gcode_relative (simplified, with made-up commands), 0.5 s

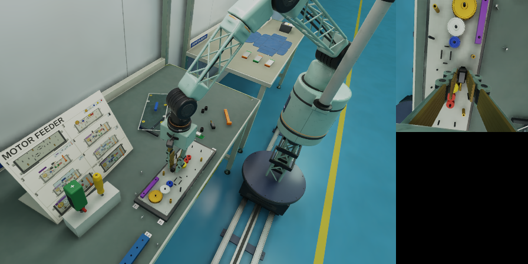R 445 789 851, 0 0 -100, 100 1 0, 26. Base. Camera 113 1393 1705, 28 -68 -68, -86 -49 13

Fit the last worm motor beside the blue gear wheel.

G91 G1 X0.5 Y-14.7 Z29.7 A-0.2 B-0.1 C-5.1 S32.0
